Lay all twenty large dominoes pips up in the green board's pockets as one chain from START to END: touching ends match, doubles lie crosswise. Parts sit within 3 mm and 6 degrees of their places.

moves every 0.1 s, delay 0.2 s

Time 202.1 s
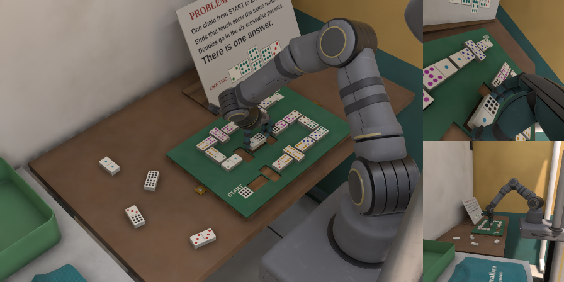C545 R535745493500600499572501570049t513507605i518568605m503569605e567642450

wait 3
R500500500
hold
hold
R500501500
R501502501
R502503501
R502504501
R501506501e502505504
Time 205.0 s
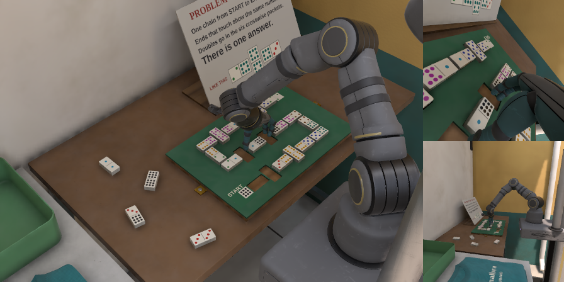C545 R534743492500600499570501572071t513497605i518581606m503581605e568640449

R444495477500485500500e477507497
R436498473500483500500e472511498
R432500471500482500500e467514496
R430500470500481501500e466516495
R431500471500481501500e465518492
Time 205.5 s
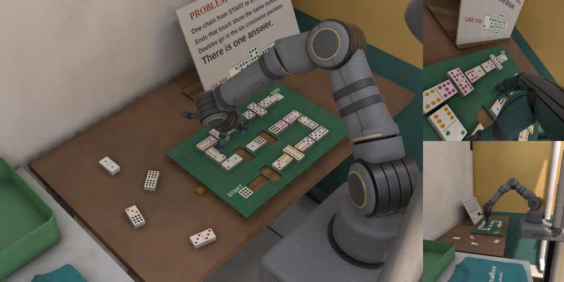C545 R512739483500600499553500585072t513497605i518582605m503582605e557642447

R432500471500481501500e465519490
R436501472500482501500e466520489
R441504475500484501500e468521488
R452509480500487500500e472523489
R462515485500490500500
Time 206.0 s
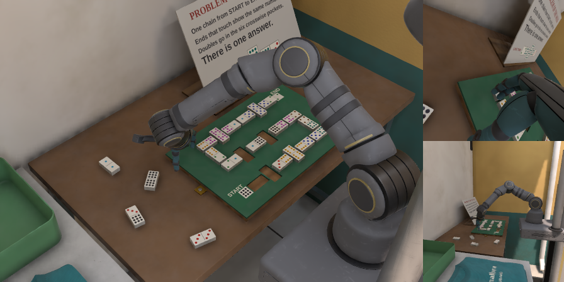C545 R482739470500600499528501596072t513497605i518582606m503582605e542651443

R475517490500493501500
R484515494500495501500
R493510497
hold
hold
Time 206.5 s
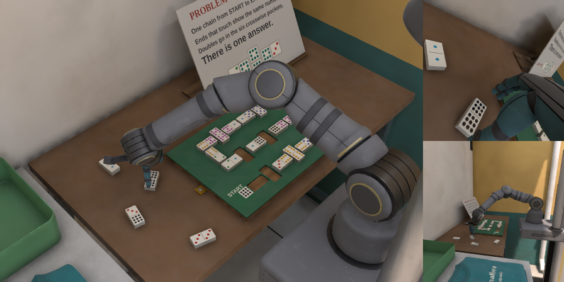C545 R468745464501600499515501599072t513497605i518582606m503582605e534659439

hold
hold
hold
R500508501t500505500i500495500m500495500
R500515501t500511500i500489500m500489500
R500517500t500511500i500489500m500488500
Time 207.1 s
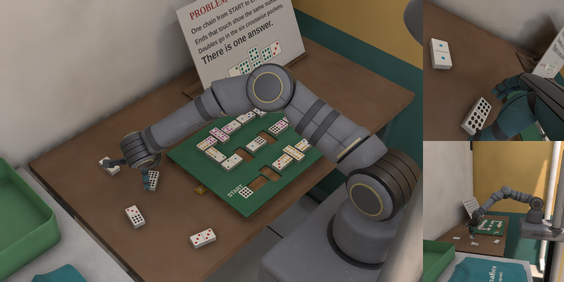C545 R468746464500600499515501599071t513498605i518581606m503581605e534659439

R500512500t500501500i500501500m501500500
R501506500t500507500i500496500m500498500
Rt500499500i500500499
Rt500507500i500494500m500495500
Rt500512499i500492500m500495499
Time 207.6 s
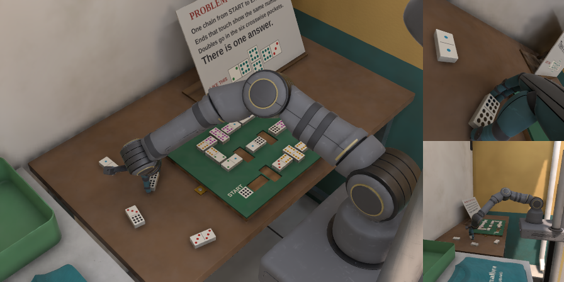C545 R468752464500600499515501599052t513507605i518572605m503572605e533662439

Rt501518498i500489500m500494499
hold
Rt501518498i499488499m500492499
R500497500
R500492500
R502486501500499500500
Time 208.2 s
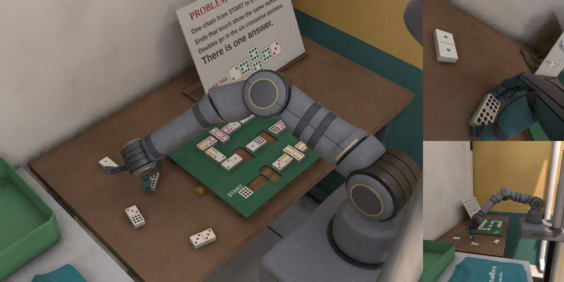C545 R468751464500600499515501599049t513509605i518570606m503570605e533662439

R509480504500497500500
R518475509500494500500e522474510
R530473515500489500500e534465514
R541474521500486500500e544460515
R553482526500482500500e551459512
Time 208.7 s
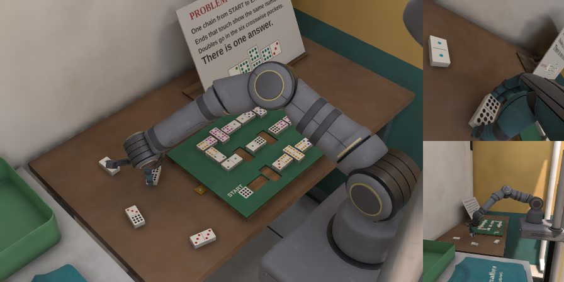C545 R471744466500600499510501599049t513509605i517570606m503570605e539654442

R561491530500479500500e555462509
R566498531500478500500e556467504
R567500532500477500500e554471500
R567500531499477499500e551476496
R566500531499477499500e549480494
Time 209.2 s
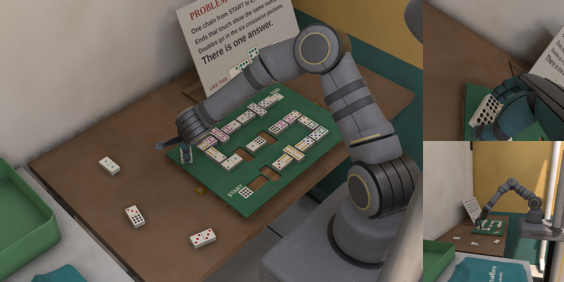C545 R495738478500600500481500598049t513509605i517570606m503570605e563637445

R566500531499478499500
R565500531500478500500
R562500529500479500500
R556501526500480500500
R546503522499484500500
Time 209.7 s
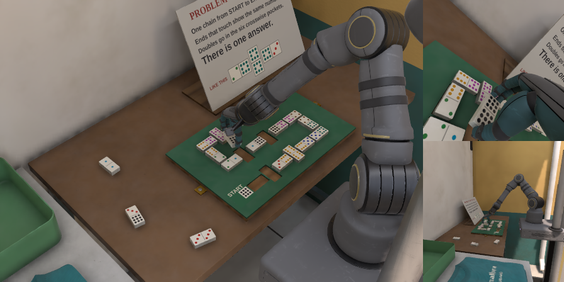C545 R524739492500600500448500586049t513509605i517570606m503570605e584631443

R536507518499488500500
R525510512500492500500
R516513508500495500500
R507514504t499518498i500489499
R502514502500499500500
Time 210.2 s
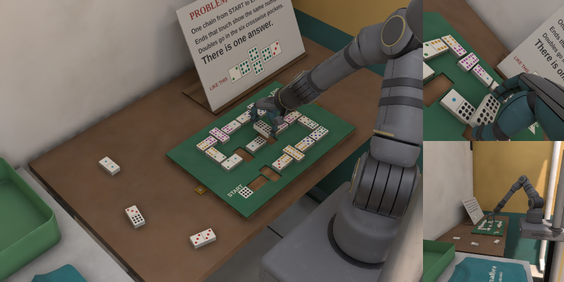C545 R541741500500600500432501573049t513509605i517570606m503570605e596636445

hold
R500504501
hold
hold
hold
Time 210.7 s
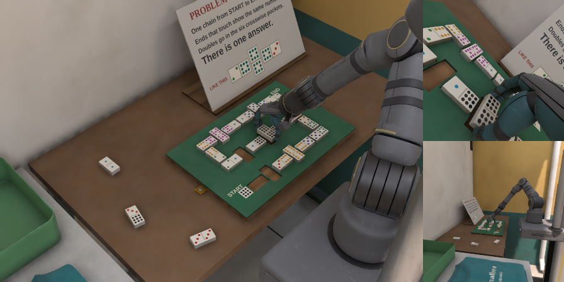C545 R543745501500600500431500572049t512509605i517570606m503570605e598639447

R499500500t502517498
R499502500500501500500
R499504500
R499506500
R499506500
R500505500
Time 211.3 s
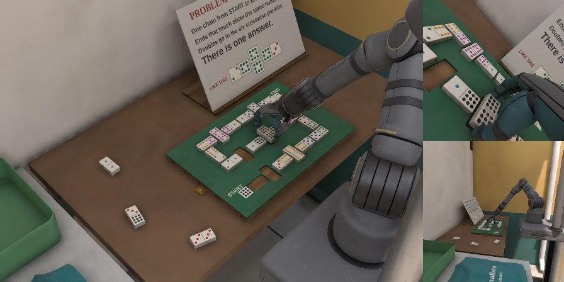C545 R542747501500600500431500573049t513508605i517570606m503570605e598640448

hold
R500501500
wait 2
Rt500512499i500493499m500495499
R500500500500499500500t500504500i500498500m500499500
Rt500499500i500501500m500501500
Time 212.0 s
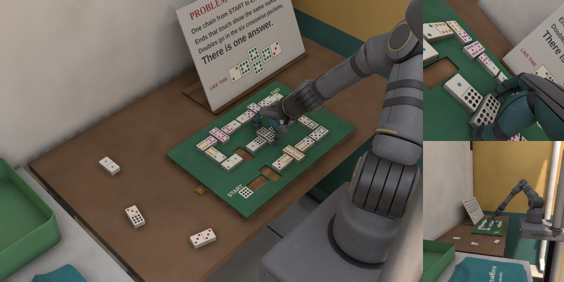C545 R542748501500600500431500573049t513508605i517570606m503570605e599641448

R500499500t500499500i500501500m500502500
R499498501t500499500i500502500m500502500
R499496501t500498500i500503500m500503500
R499492500t500494500i500506500m500506500
R499487499t500491500i500509500m500509500
